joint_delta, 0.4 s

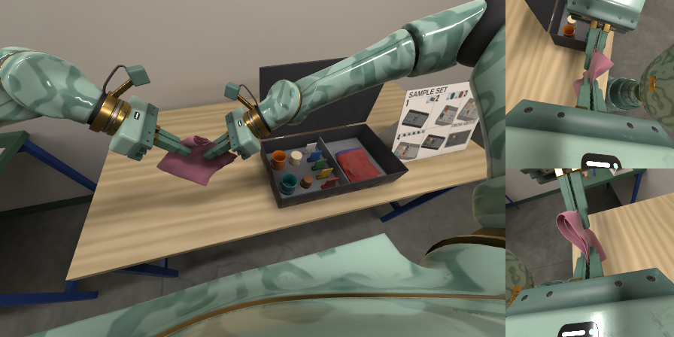R joints 114 35 -125 117 -18 12 -80, 405 20 292, 2 86 -51, 100 -2 0, 3. L joints 99 50 -90 119 -87 65 -45, 403 71 320, -2 -63 -78, -100 2 1, 3. Torso joints 379. Base. Head -14 55. Camera 122 -17 605, 56 -14 -82, -24 -97 0

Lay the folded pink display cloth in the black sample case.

R640390393492514520583497 L381554544503585385407497 B500500500
